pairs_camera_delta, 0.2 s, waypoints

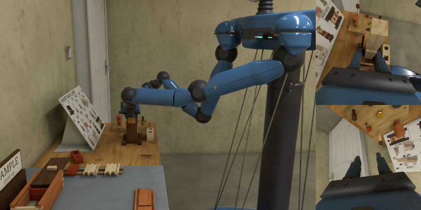R -123 -40 1777, -69 55 47, -44 20 -88, 46. L -138 58 1495, -3 45 89, 100 -1 4, 38. Base. Camera 540, 0 -97 -23

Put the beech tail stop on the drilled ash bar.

R: position x=+2 y=+4 z=-2 rotation rx=-4.3 ry=+1.5 rz=+2.3 | L: position x=+0 y=+0 z=+0 rotation rx=-0.2 ry=+0.1 rz=+0.0 grip=+14 | base forward=+0 left=+0 turn_left=+0.0
